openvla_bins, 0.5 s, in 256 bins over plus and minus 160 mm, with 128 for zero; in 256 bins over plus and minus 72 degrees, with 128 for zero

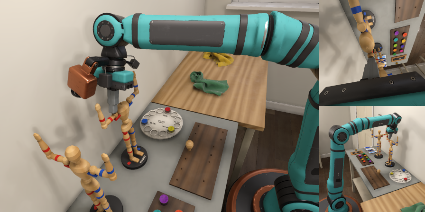R -143 8 591, -9 93 35, 91 22 -36, 0. Camera 679, -7 -77 -63

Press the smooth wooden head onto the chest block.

180 116 128 127 133 133 101
